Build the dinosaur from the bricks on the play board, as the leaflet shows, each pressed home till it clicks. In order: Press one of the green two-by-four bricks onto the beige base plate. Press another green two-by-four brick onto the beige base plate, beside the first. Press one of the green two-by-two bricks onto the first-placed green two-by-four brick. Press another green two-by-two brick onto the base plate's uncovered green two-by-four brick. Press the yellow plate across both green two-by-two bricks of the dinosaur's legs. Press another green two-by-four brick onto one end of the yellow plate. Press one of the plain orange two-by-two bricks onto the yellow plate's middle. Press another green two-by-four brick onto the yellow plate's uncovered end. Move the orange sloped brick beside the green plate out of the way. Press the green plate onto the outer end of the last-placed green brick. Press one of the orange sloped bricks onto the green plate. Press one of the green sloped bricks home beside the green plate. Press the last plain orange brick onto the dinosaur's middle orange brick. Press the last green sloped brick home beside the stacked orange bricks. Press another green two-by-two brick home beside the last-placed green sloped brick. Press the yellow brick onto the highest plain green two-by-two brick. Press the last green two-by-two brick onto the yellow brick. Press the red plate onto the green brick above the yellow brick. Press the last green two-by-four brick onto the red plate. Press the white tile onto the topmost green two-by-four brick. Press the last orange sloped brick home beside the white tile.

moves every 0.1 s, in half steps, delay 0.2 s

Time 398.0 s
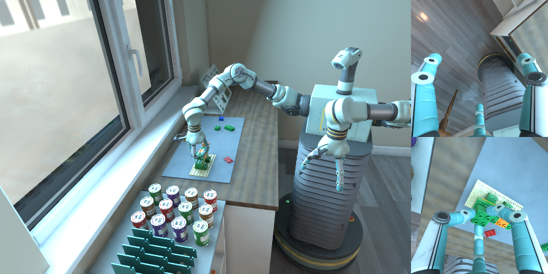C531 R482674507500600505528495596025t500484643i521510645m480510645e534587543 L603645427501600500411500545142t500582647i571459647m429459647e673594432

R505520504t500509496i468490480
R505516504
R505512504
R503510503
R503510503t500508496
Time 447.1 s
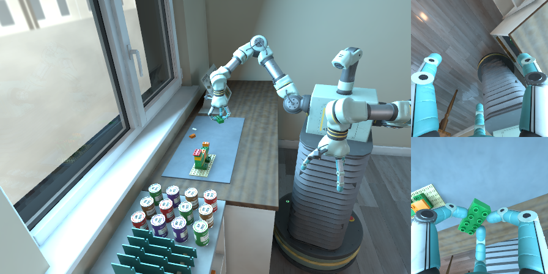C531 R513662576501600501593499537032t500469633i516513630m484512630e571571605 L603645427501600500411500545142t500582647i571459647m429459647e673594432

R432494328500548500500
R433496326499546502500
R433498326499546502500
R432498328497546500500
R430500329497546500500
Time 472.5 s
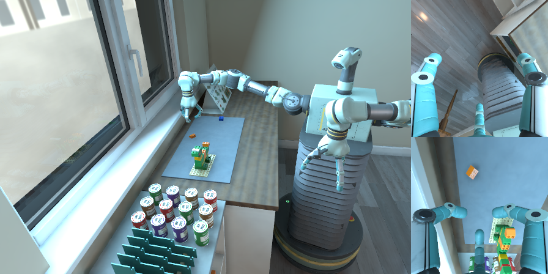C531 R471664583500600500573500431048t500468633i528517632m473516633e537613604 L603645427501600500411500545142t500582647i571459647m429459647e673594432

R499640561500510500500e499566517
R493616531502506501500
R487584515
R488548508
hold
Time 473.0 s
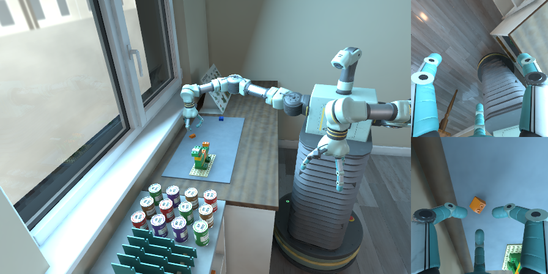C531 R470689599500600500566500425048t500468633i528517632m473516633e540623611 L603645427501600500411500545142t500582647i571459647m429459647e673594432

hold
hold
hold
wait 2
R503510500
R506524499
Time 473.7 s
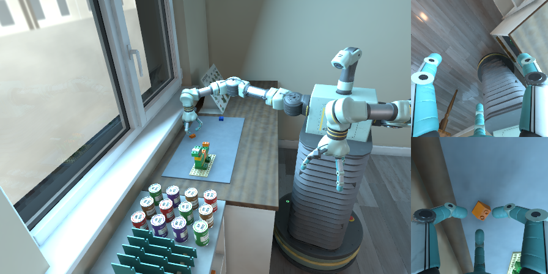C531 R469693600500600501566500425048t500468633i528517632m473516633e538626610 L603645427501600500411500545142t500582647i571459647m429459647e673594432

R506536499
R506540499
R504534498
R503526500
R503514500
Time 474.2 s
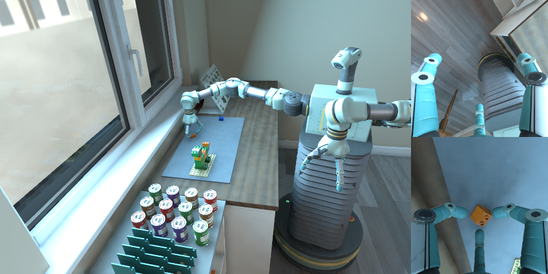C531 R469699600500600501566500425048t500468633i528517632m473516633e538628610 L603645427501600500411500545142t500582647i571459647m429459647e673594432

hold
hold
R503498500t500503500i496497500m504498500
Rt500511500i489493500m510494500
Rm510494500
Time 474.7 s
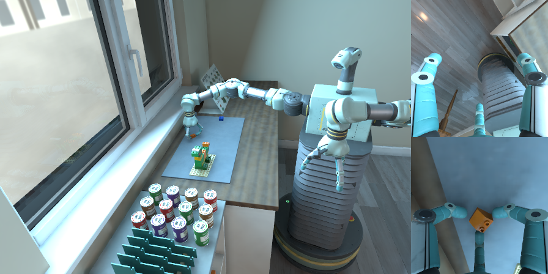C531 R469702600500600501566500425048t500468633i528516632m473516633e538629609 L603645427501600500411500545142t500582647i571459647m429459647e673594432

Rt500506500i491495500m506496500
Rt500504500i500501499m500501499
hold
Rt500499499i495498497m505498497
Rt500501497i489494495m511494495
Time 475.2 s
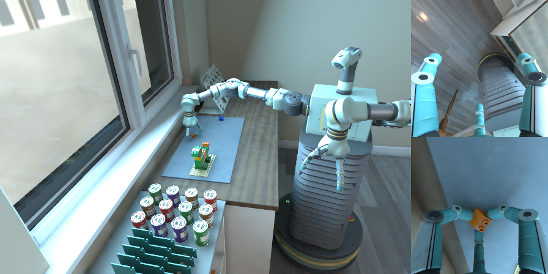C531 R469702600500600501566501425032t500479633i522512634m477512634e538629609 L603645427501600500411500545142t500582647i571459647m429459647e673594432

Rt500505495i485492492m515492492
Rt500508495i484493491m516493491
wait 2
Rt500504498i491497496m508497496
Rt500500499i499500500m501500500
Rt500498500i501501500m499501500
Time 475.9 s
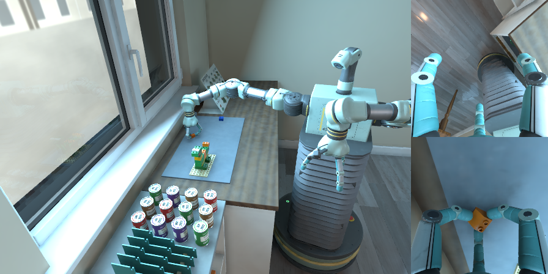C531 R469702600500600501566500425031t500478632i522510633m478510633e538629609 L603645427501600500411500545142t500582647i571459647m429459647e673594432

Rt500497500i503502500m497502500
Rt500496500i504502500m496502500
Rt500494500i504503500m496503500
Ri502503500m498503500
hold
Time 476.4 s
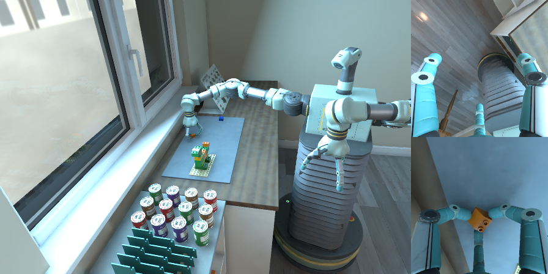C531 R469702600500600501566500425039t500474632i525512633m475512633e538629609 L603645427501600500411500545142t500582647i571459647m429459647e673594432

Rm501501499
hold
R502498501
R500500503
hold
R500498503
hold
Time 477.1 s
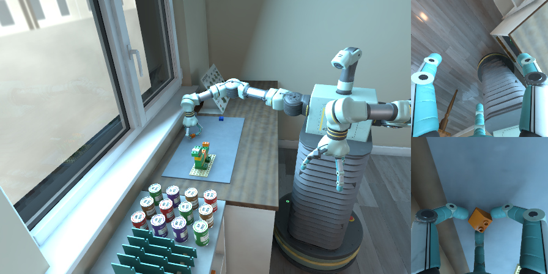C531 R469702600500600501566500425044t500470632i527514633m474515632e538629609 L603645427501600500411500545142t500582647i571459647m429459647e673594432

R502496501
hold
Rt500505500i495498499m503498500
Rt500512500i489494499m510494500
hold
Rt500499499i498499498m502499498
Rt500500497i494498494m506498494
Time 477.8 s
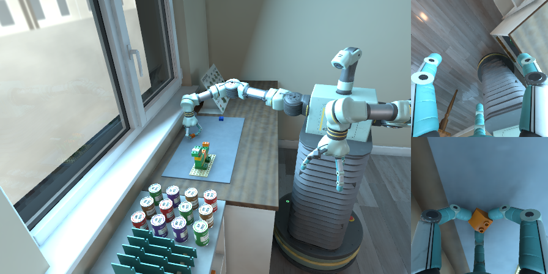C531 R468702600500600500566500425032t500478632i522512633m478512633e537629609 L603645427501600500411500545142t500582647i571459647m429459647e673594432

Rt500504496i489495492m511495492
Rt500505497i488495493m511495493
hold
hold
Rm512497494
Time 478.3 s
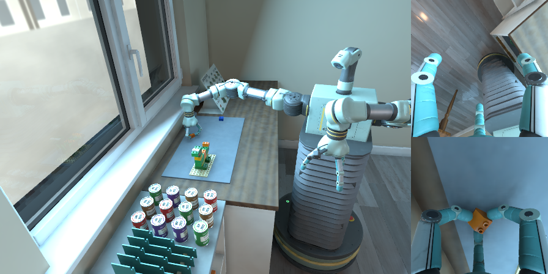C531 R468702600500600501566500425031t500478631i522510631m477510631e537629609 L603645427501600500411500545142t500582647i571459647m429459647e673594432

hold
hold
R505480484500504500500
R509456461500512500500
R515414419500524500500
R521378383500536500500e495476488
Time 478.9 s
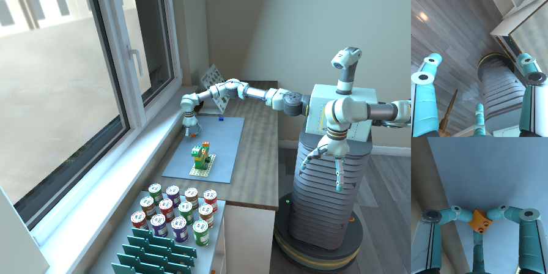C531 R468701599500600500565500424031t500478630i522510632m478510631e537629609 L603645427501600500411500545142t500582647i571459647m429459647e673594432

R526354358500544500500e485478475
R528344349500546500500e470492458
R524364367500542500500i488497494e466496449
R519396394498534499500m512498495e466504449
R516426423498526499500
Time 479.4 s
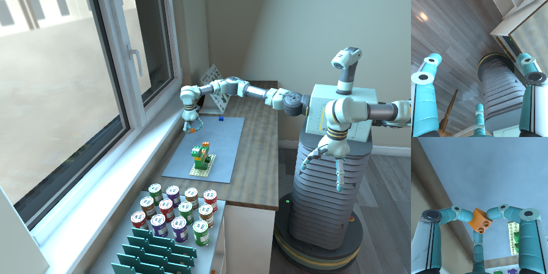C531 R472679577500600501546501411031t500479630i522510631m478510631e537625607 L603645427501600500411500545142t500582647i571459647m429459647e673594432

R514444439498520499500m512498494
R513452446498518499500
R512454448500516500500
R512456448500516500500
R511462449500514500500
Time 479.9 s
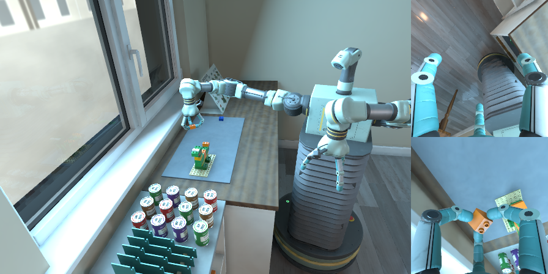C531 R474665562500600501531500405031t500479630i522510632m478510631e532625600 L603645427501600500411500545142t500582647i571459647m429459647e673594432

R511474455498514499500
R510484462498514499500m513498494
R511490465498514499500
R511490468500512500500i487497493
R512488466500512500500
